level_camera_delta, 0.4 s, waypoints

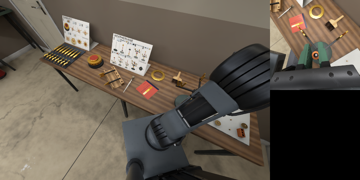R 433 418 350, -39 71 59, 83 0 55, 18. Base. Camera 786, 0 84 54, 100 0 0

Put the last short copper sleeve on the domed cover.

R501568500500500500483 B500500500
